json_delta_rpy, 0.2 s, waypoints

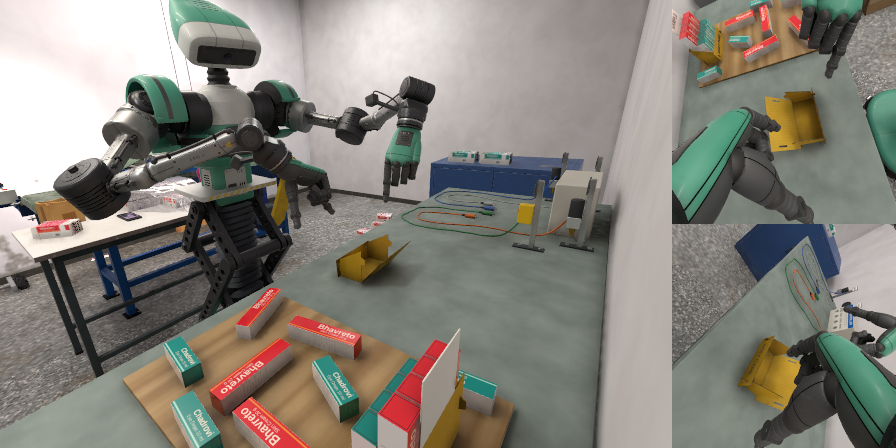R 478 -95 153, 38 1 -93, -4 100 -1, 71, tips 15 -12 123, 15 104 124, 6 44 75, -10 41 66, -21 39 60. L 559 97 194, -26 24 -93, -30 90 32, 72, tips 15 12 123, 15 -106 124, 6 -43 74, -10 -40 66, -21 -39 59. Base. Camera 965 -585 376, -62 71 -33, 76 64 -5

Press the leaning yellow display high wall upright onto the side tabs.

{"right": {"thumb": {"thumb_x": 0.0, "thumb_y": -0.1, "thumb_z": 0.3}, "index": {"index_x": 0.0, "index_y": 1.8, "index_z": 0.0}, "middle": {"middle_x": -0.2, "middle_y": 0.0, "middle_z": 0.6}, "ring": {"ring_x": 0.0, "ring_y": 0.1, "ring_z": 0.1}, "little": {"little_x": 0.5, "little_y": 0.0, "little_z": 0.0}}, "left": {"position": {"x": 0.0, "y": 0.0, "z": -0.1}, "grip": 0.74, "thumb": {"thumb_x": 0.3, "thumb_y": -0.7, "thumb_z": -0.4}, "index": {"index_x": 0.0, "index_y": -0.1, "index_z": 0.0}, "middle": {"middle_x": 0.0, "middle_y": 0.0, "middle_z": -0.1}, "ring": {"ring_x": -0.7, "ring_y": 0.0, "ring_z": -0.2}, "little": {"little_x": 0.2, "little_y": -0.1, "little_z": -0.1}}, "base": {"forward": 0.1, "left": -0.1, "turn_left": 0.0}}
